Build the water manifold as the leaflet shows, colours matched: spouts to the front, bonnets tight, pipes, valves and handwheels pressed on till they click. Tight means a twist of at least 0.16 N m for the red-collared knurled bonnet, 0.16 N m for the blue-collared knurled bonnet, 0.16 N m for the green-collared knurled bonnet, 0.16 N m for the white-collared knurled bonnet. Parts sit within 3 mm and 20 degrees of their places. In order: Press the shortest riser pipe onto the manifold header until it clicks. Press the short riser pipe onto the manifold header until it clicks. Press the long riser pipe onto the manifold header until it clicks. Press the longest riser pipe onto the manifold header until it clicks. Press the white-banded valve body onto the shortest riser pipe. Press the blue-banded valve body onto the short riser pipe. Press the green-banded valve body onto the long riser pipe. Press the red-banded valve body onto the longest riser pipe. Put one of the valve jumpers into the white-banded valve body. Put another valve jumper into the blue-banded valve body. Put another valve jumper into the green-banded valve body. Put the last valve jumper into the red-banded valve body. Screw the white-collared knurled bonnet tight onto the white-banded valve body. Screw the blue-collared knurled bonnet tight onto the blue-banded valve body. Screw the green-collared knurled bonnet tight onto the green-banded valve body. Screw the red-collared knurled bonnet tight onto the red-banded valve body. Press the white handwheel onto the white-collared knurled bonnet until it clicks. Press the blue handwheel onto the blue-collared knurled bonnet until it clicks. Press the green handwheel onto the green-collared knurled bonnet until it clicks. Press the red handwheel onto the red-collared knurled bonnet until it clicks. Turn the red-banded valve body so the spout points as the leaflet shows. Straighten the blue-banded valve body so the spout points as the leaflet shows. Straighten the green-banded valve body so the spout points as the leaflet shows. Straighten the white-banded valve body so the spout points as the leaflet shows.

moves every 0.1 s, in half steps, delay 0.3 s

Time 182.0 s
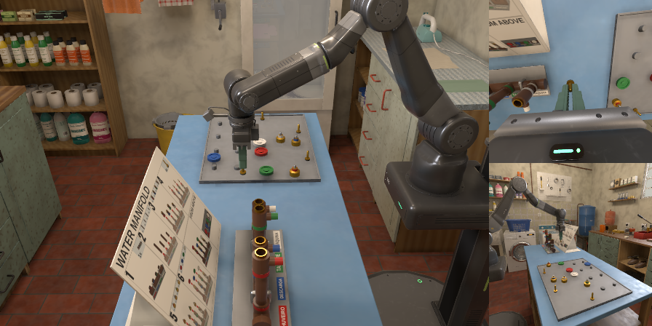C531 R496655499500600500502500600006e577550501

R522488405
R516506431
R510512461
R503508486
R503502497
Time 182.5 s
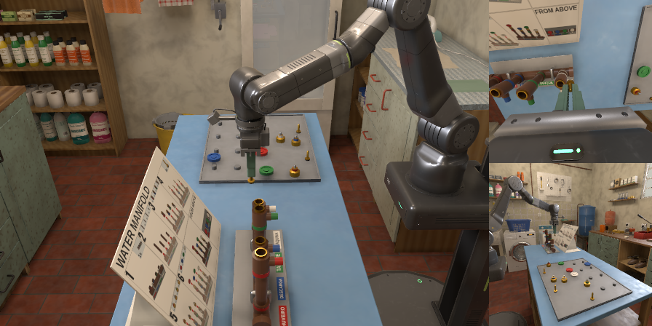C531 R502646473500600500502500600006e584548491

hold
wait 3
R503498503
R502498505
hold
hold
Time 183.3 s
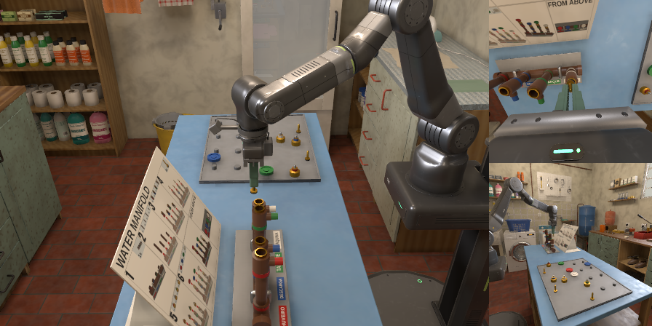C531 R503648468500600500502500600006e583549489

hold
R514512502
R525526502
R519530501
R508524501
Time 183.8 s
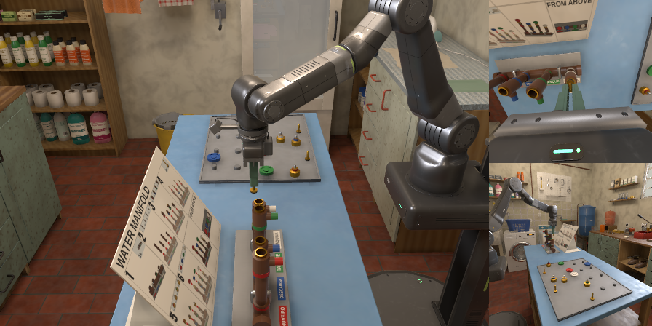C531 R503648468500600500502500600006e583549489

R502524501
R504522502
R504514502
hold
R501498503
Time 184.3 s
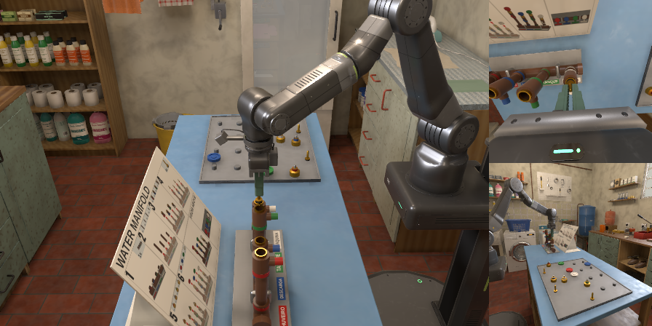C531 R506656468500600500502500600006e583549488

hold
hold
R502506501
R502514501
R502518501
R502516501500500500515
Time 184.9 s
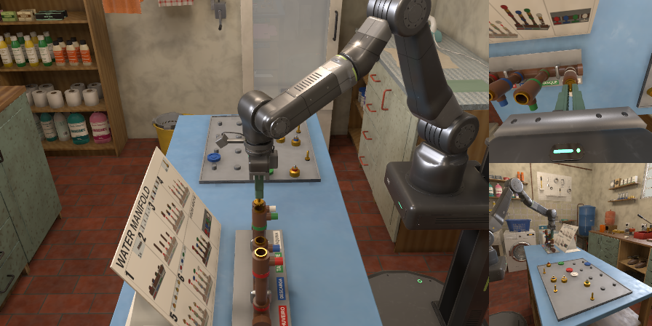C531 R506657468500600500502500600006e582550488

hold
R503502503
hold
hold
R502498501
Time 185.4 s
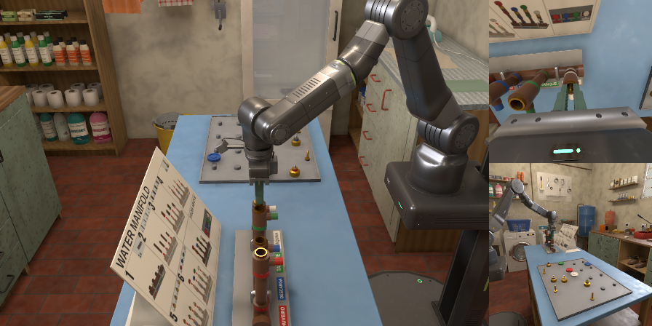C531 R506661468501600500502500600020e581551487

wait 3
R502478501
R503456503499500502508
R507442514
R514442529500500500500
R524462557
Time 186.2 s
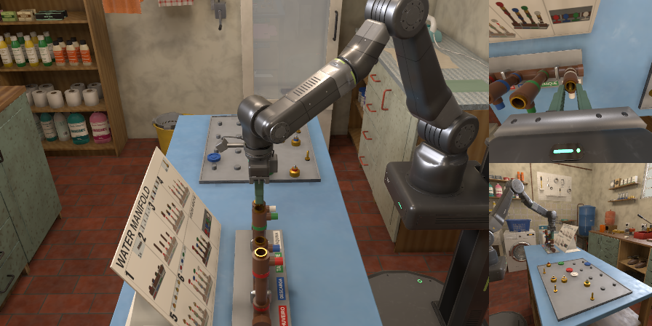C531 R506658468501600500502500600021e581551487

R536486582
R542506593
R542520593
R540528592
R541530590
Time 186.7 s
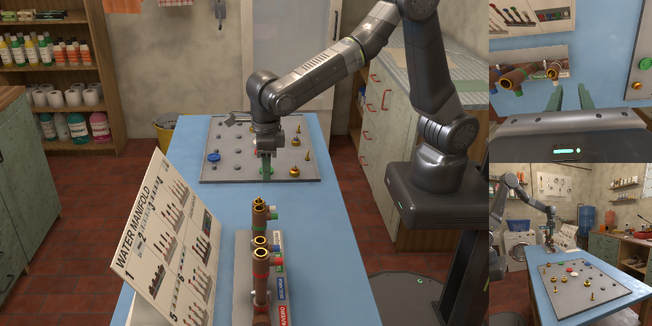C531 R512649482500600500502500600029e589544495

R543528591
R543528591
R542528593
R540528592
R541528590
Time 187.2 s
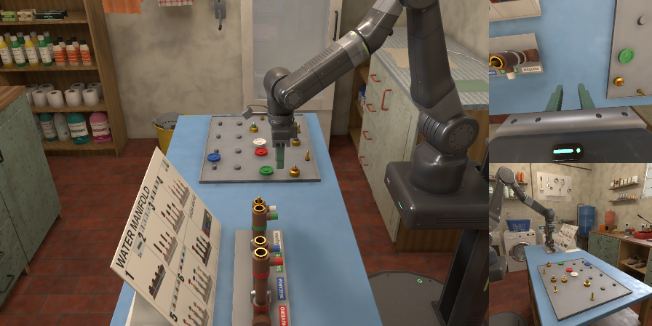C531 R522657506500600500502500600029e594540505

R541528590
R541528590
R541530590
R541530590
R541528590
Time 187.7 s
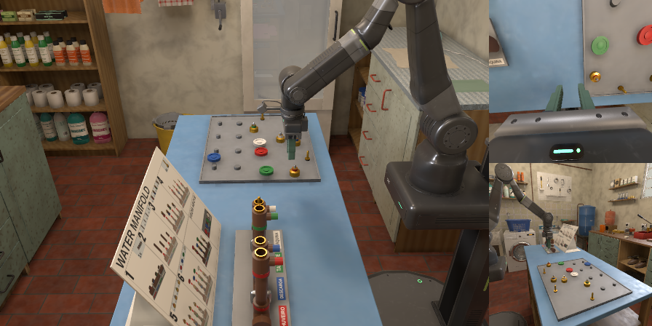C531 R533665531500600499502501600029e595539515

R541528590
R541528590
R541530590
R538530585
R527526561
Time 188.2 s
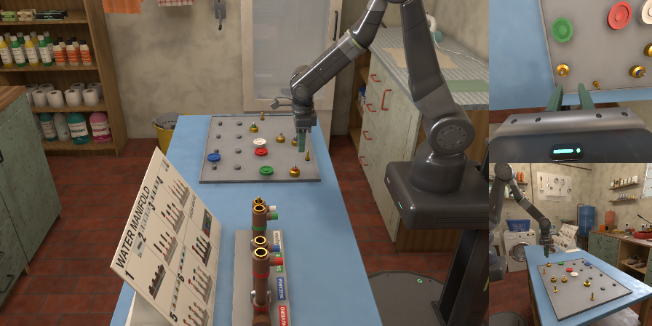C531 R542672553500600499502501600029e592540526

R514518534
R508508512
R504502502
hold
hold
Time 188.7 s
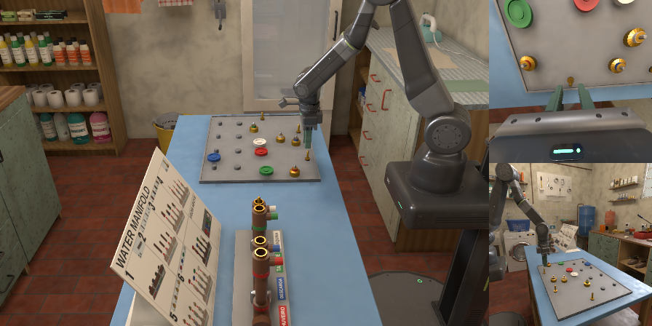C531 R551680572500600499502501600029e589544538

hold
hold
R500498496
hold
R502500496
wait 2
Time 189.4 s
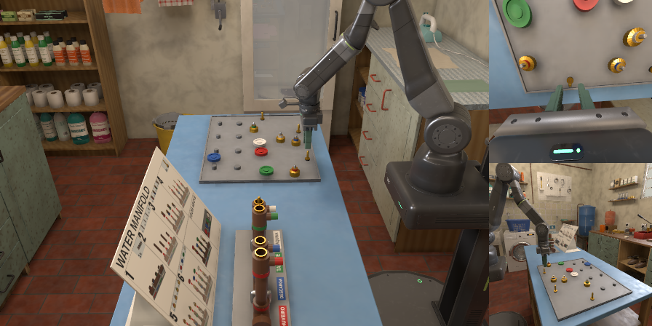C531 R551680572500600500502500600029e589544538

R507508499
R510518498
R509524499
R504524500
R503524499
R501520498
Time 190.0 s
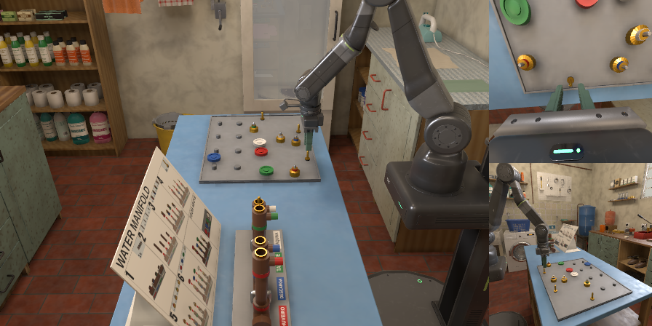C531 R552682571500600500502500600029e588545538

R501510498
R501502498
hold
R503498499500500500470
hold
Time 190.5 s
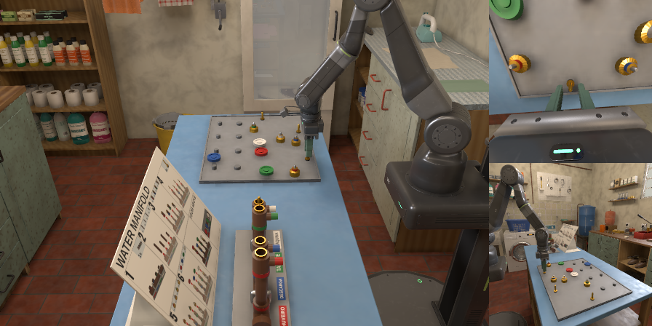C531 R552688571500600500502500600029e583548540

hold
hold
hold
hold
hold
hold
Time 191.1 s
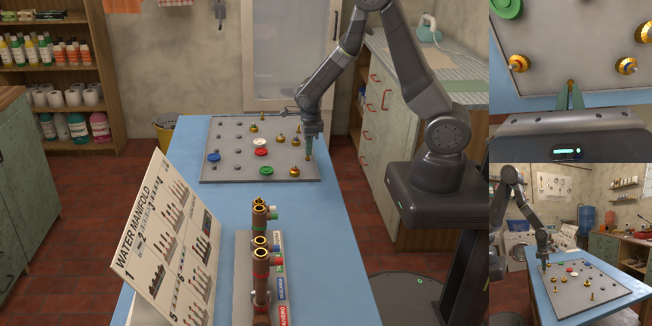C531 R552688571500600500502500600006e583548540

R501488498
R500474496
R497456486
R491444468
R482448439
R473458413
R469464401
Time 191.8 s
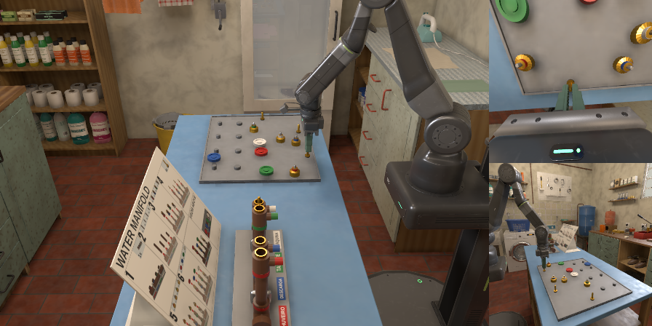C531 R551683570500600500502500600006e587545538

R468466400
R468466400
R468466400
R468466400
R468466400
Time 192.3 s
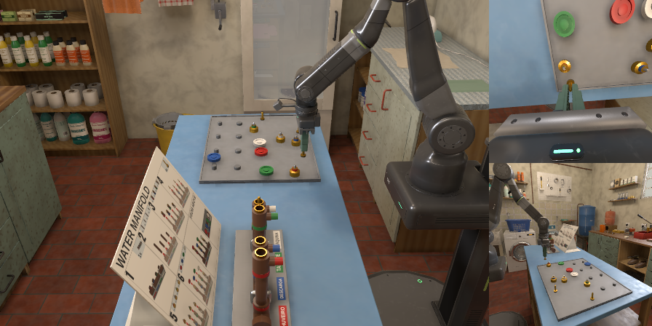C531 R544671549501600501502499600006e594539524

R468466400
R468466400
R468466400
R468466400
R468466400
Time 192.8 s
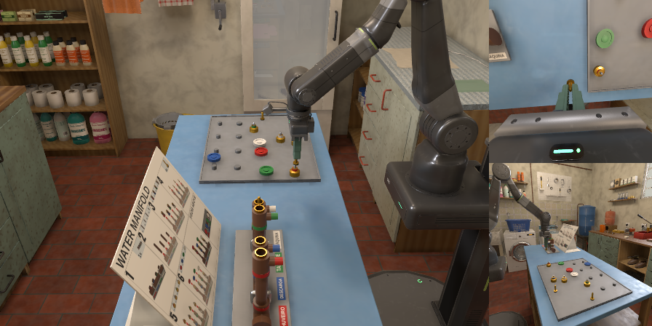C531 R535662522501600501502499600006e599537512

R467466402
R469466403
R469466403
R469466401
R469466403
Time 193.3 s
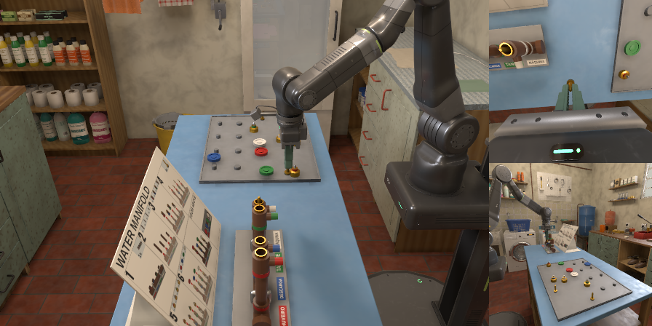C531 R526653495500600501502499600006e599538502

R469466403
R469466403
R467468402
R467470402
R468480400
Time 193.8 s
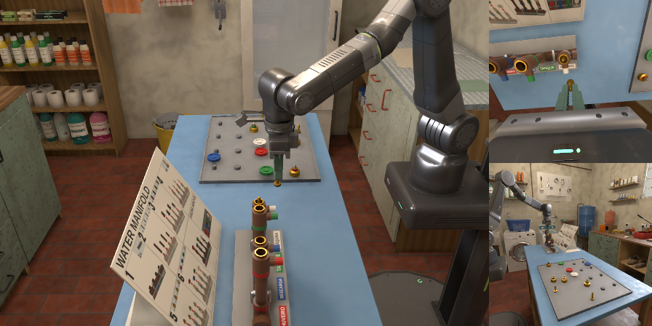C531 R517644468501600500502500600006e595542492

R468490398
R468502400
R470512405
R480516433
R490516466
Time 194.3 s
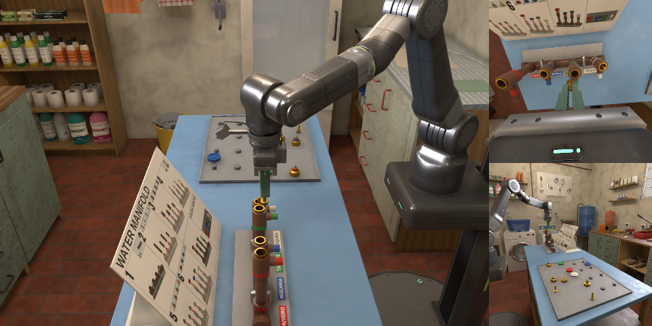C531 R507638441501600501502499600006e587551478

R498508488
hold
R501498503
hold
hold
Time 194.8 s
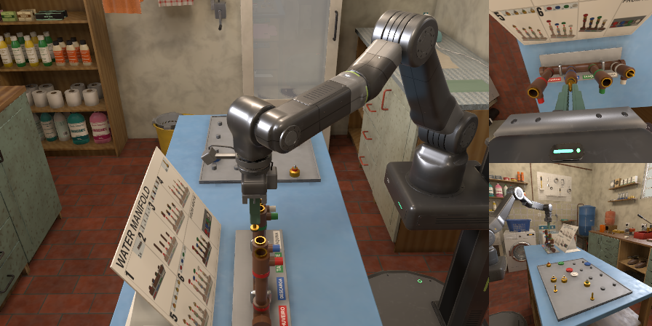C531 R502642425501600500502500600006e581560468

hold
R503498503
R504498506
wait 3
R513512501
R521524502
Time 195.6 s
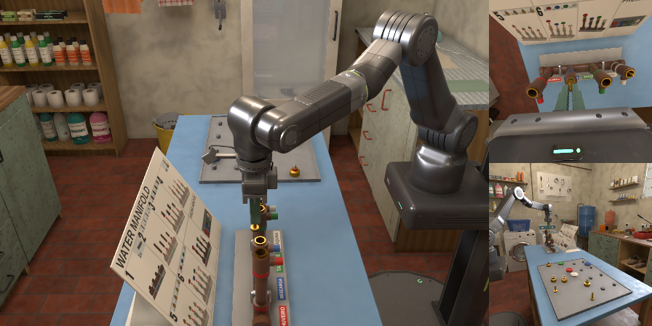C531 R502642426500600500502500600006e581560469

R519528501
R508524501
R502524501
R501522503
R503512503
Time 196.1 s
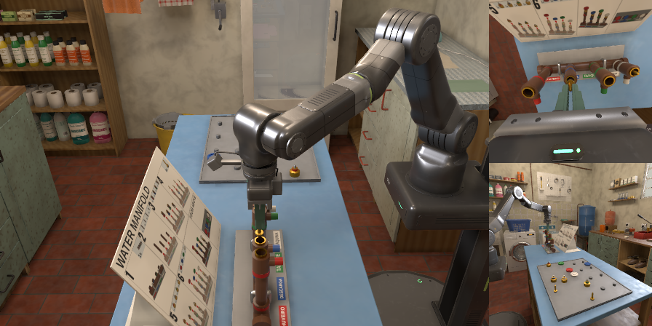C531 R505646425500600500502500600006e582559468

hold
hold
hold
R502506501
R502514501
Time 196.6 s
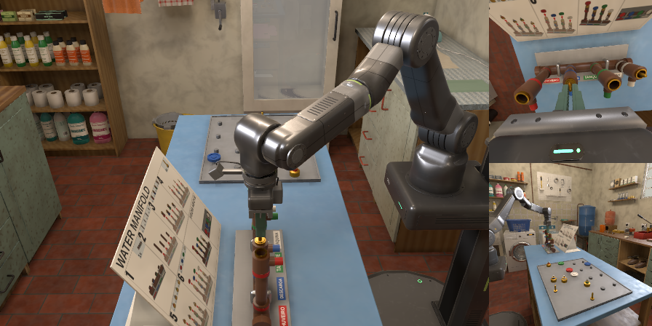C531 R505651425500600500502500600006e581560468

R501518503
R501516503500500500516
hold
hold
R504500502
hold
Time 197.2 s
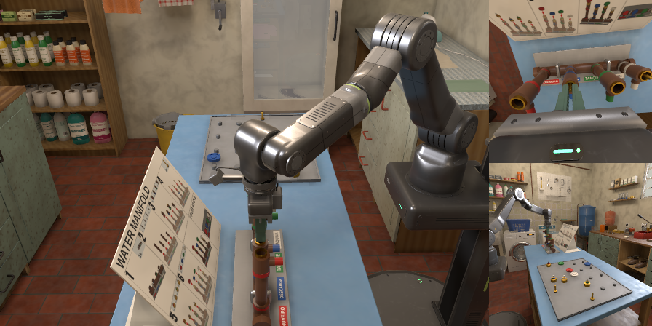C531 R505655425501600500502500600006e580561467

hold
hold
R501476503
R502456505499500502508
R504442517
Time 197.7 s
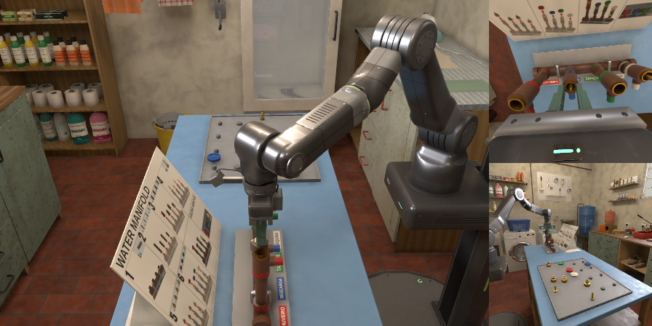C531 R505655425501600500502500600022e580561467

R510442534500500500500
R515458564
R523482592
R526500606
R525510608
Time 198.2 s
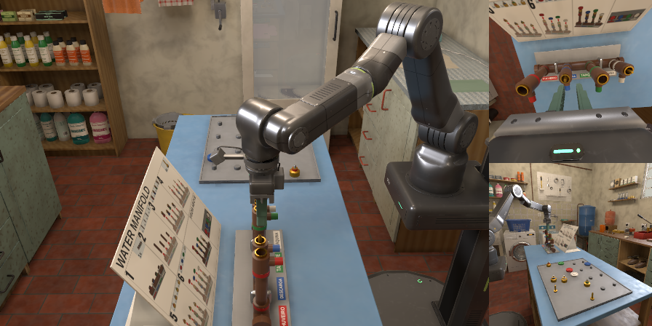C531 R506643430500600500502500600028e583557471

R526516606
R526518606
R526518606
R526518606
R526518606
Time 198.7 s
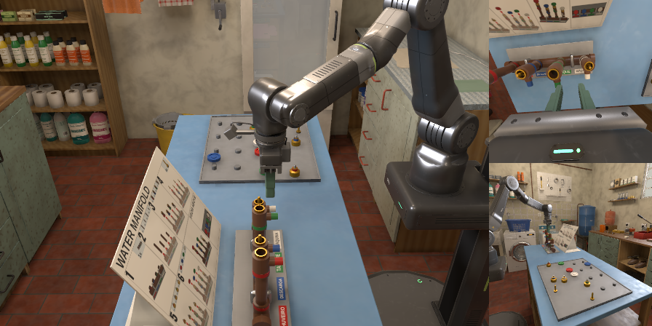C531 R512645458500600500502500600030e590546485

R526518606
R526518606
R526518606
R526518606
R524518605
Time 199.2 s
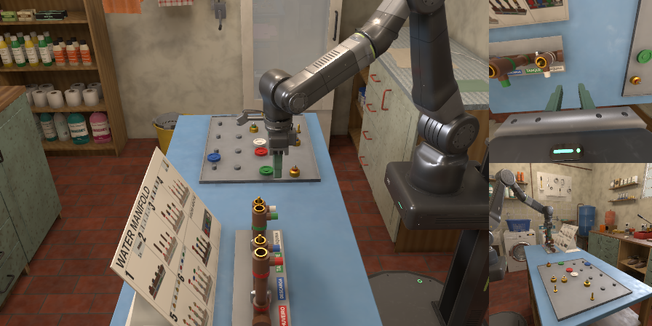C531 R519651486500600499502501600030e594541498

R525518603
R526518604
R526518606
R524520605
R525520603
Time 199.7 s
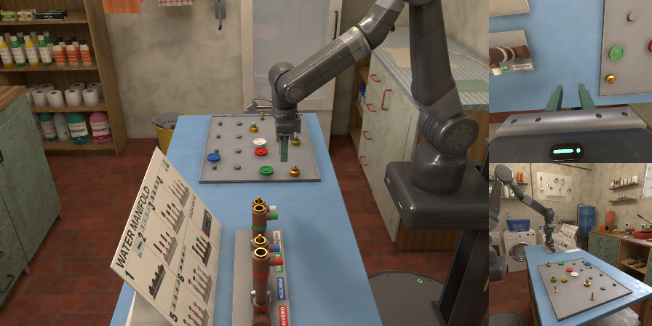C531 R525656515500600499502501600030e596538508

R526520604
R524518605
R525518603
R525518603
R525518603
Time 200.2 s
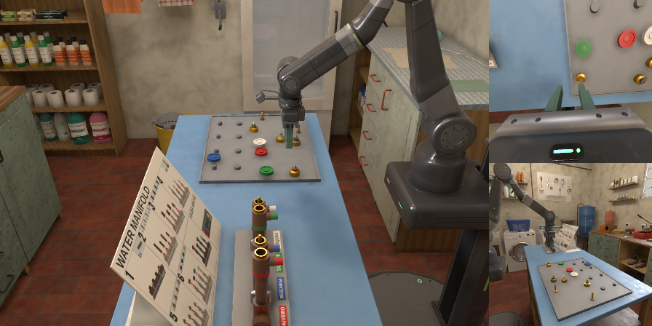C531 R532662543500600499502501600030e595539520

R525520603
R525520603
R524518605
R524518605
R525520603
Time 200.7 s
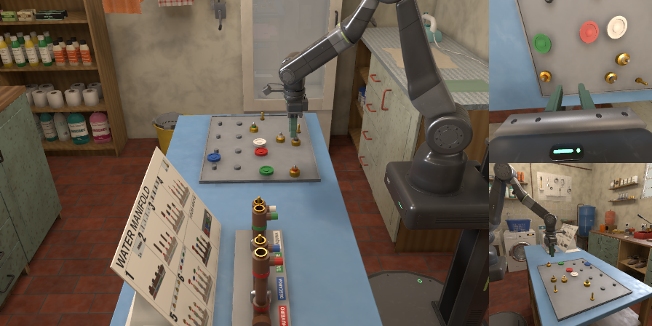C531 R538667571500600499502501600030e591542533

R525520601
R525518601
R525518601
R523522602
R523526596
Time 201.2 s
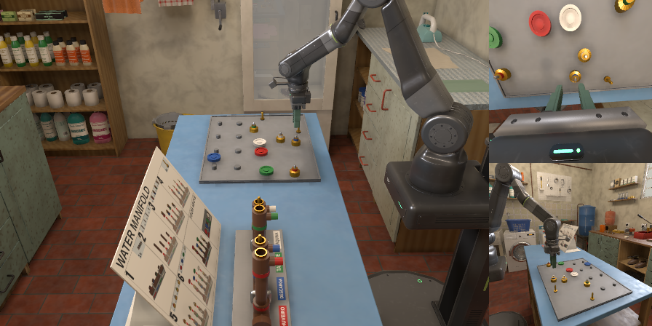C531 R544673600500600499502501600030e588548549

R517524568
R511516537
R504508512
hold
hold
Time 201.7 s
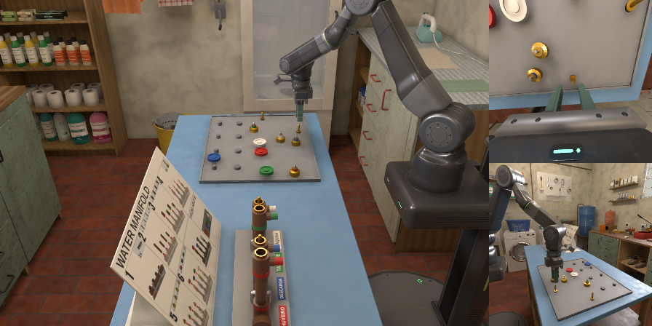C531 R550679623500600499502501600030e587557566

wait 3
R502498494
hold
R502498494
R502498496
hold
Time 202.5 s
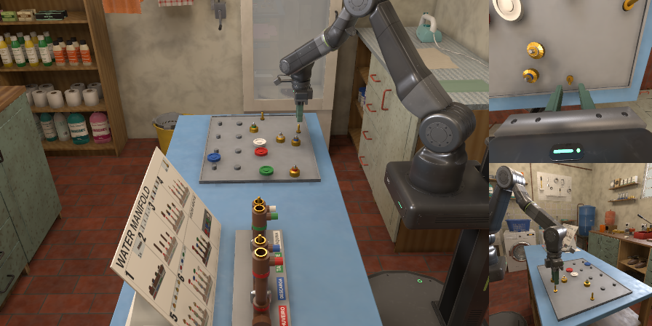C531 R550680624500600500502500600030e586558567

hold
R503512499
R502530501
R502538501
R501530498
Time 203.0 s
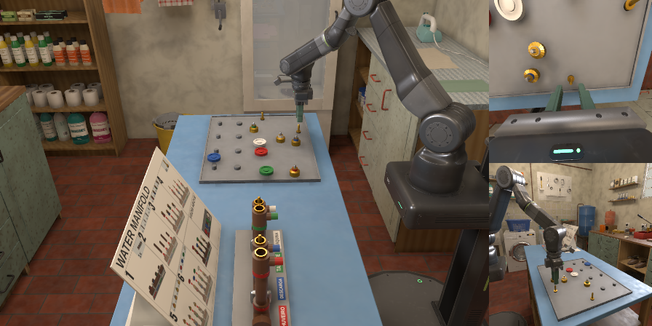C531 R550680623500600500502500600030e586558567

R502518496
hold
hold
R503498499500500500470
R503498499
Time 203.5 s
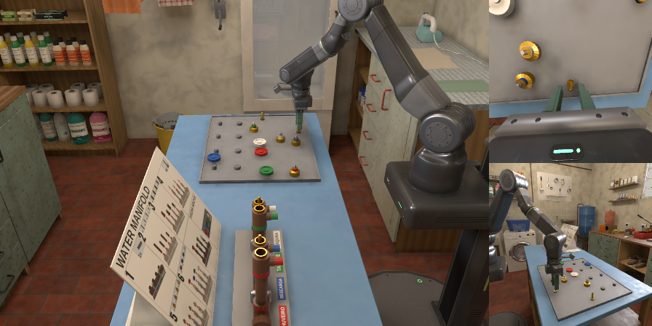C531 R550688624500600500502500600030e583562569

hold
hold
hold
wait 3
R501486498
R502472496
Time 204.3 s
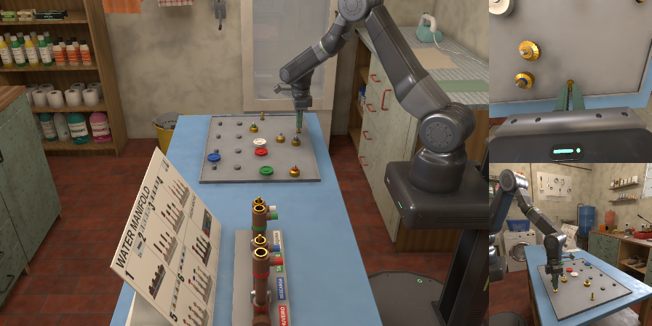C531 R550688624500600500502500600006e583562570

R497454486
R493446469
R486448440
R479458414
R476466401
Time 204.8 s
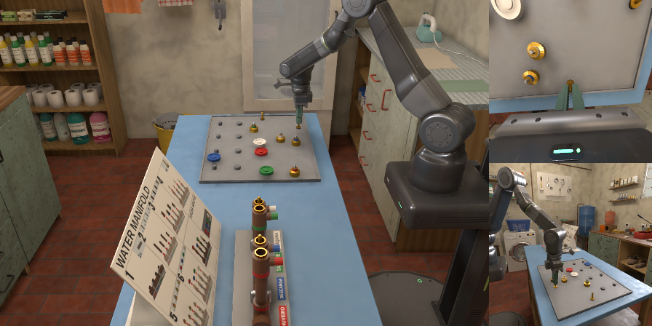C531 R549681622500600500502500600006e585559567

R477468399
R477470399
R477472399
R476472401
R474470401
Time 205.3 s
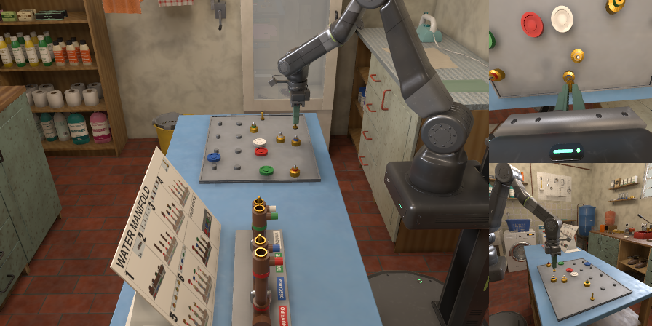C531 R543671598500600500502500600006e588549551

R475472399
R477472399
R476472401
R476472401
R477472399
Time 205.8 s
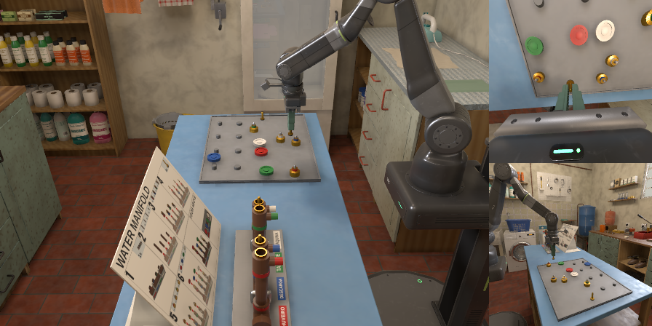C531 R536664572500600500502500600006e591542535

R477472399
R476472401
R474472401
R474472401
R476472401
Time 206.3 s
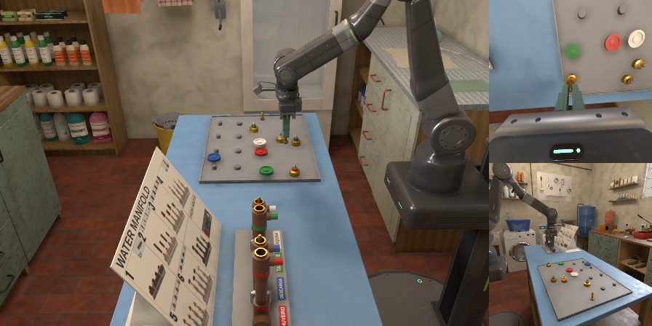C531 R529657548500600500502500600006e595539522

R476472401
R476472401
R476472401
R476472401
R475472403
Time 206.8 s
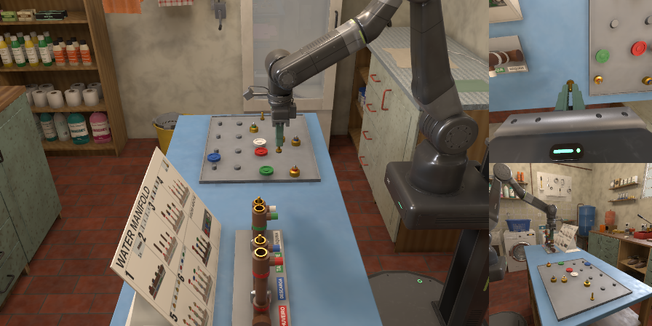C531 R521649518500600500502500600006e597538512

R475472403
R476472401
R476472401
R475472403
R475472403
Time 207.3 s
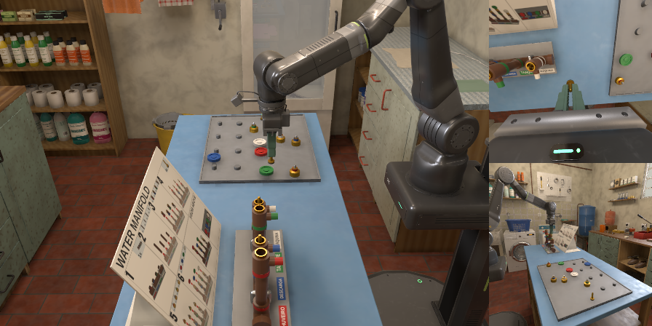C531 R514642491500600500502500600006e596539502

R475472403
R478476402
R478488402
R477500408
R484510435
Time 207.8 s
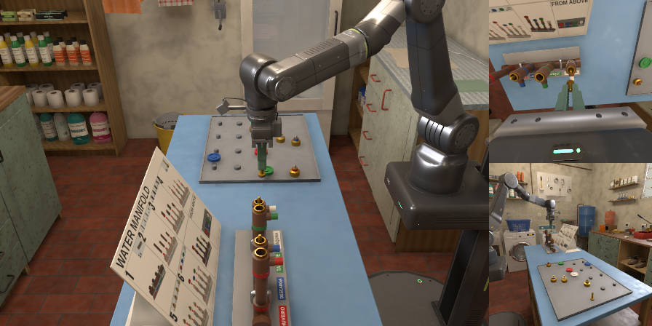C531 R507635465500600500502500600006e591544491

R493514465
R498508488
hold
hold
hold
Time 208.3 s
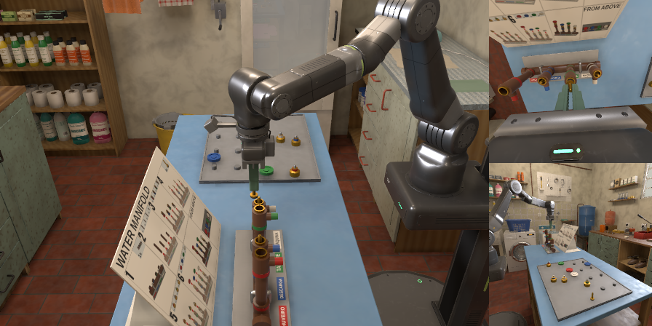C531 R502636447500600500502500600006e585551481

hold
R503498503
R502498505
R502498505
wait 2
R514512502
R525528502
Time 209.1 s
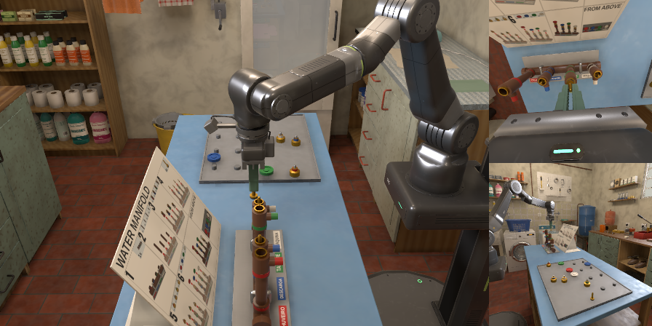C531 R502636447500600500502500600006e584551481

R521530502
R507524503
R501522503
R501522503
R504512502
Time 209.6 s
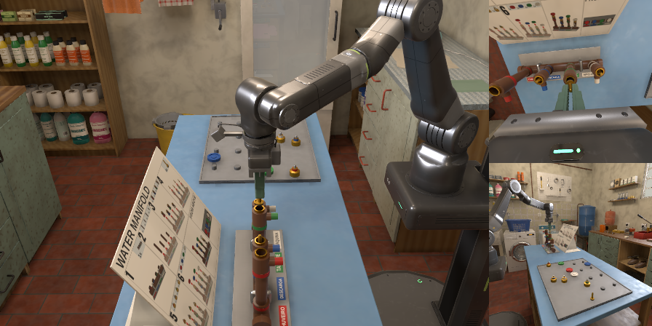C531 R505642447500600500502500600006e586550481

hold
R501498503
R501498503
R501500503
R504506502
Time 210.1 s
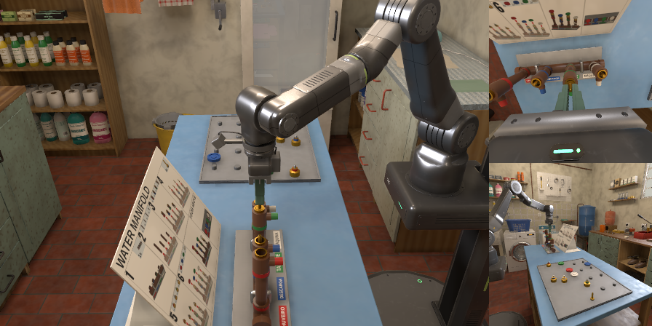C531 R505646447500600500502500600006e585551480

R504514502
R502516501
R501516503500500500515
hold
hold
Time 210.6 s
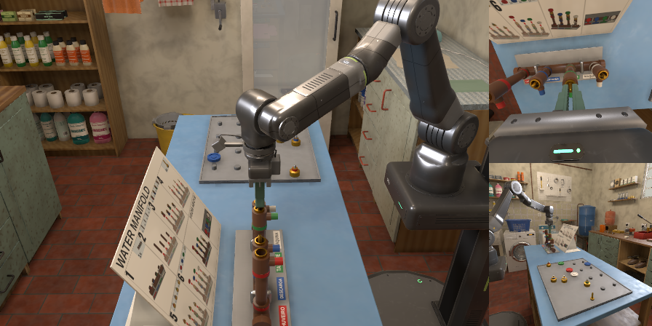C531 R505648447500600500502500600006e584552479

hold
hold
hold
hold
hold
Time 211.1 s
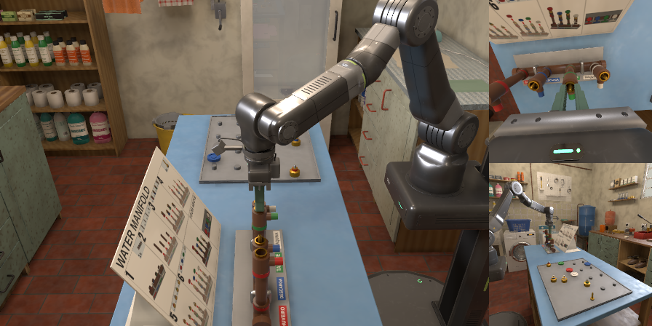C531 R505650447500600500502500600015e583553479

R502478501
R503456503500500500508
R504442517
R503442536
R504460569
R507486598
